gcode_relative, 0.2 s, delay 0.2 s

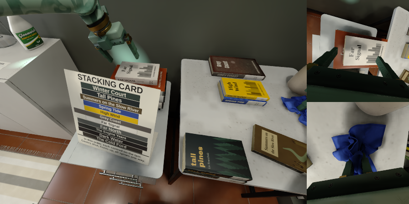R 613 -557 773, 1 -1 -100, 1 -100 1, 20. L 649 198 911, 24 -27 -93, -6 -96 27, 110. Base. Head 9 52. Camera 224 11 1190, 61 9 -78, 15 -99 0

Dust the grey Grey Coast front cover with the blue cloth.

T1 G91 G1 X0.6 Y-0.1 Z-0.2 A0.0 B0.0 C0.0 S7.8
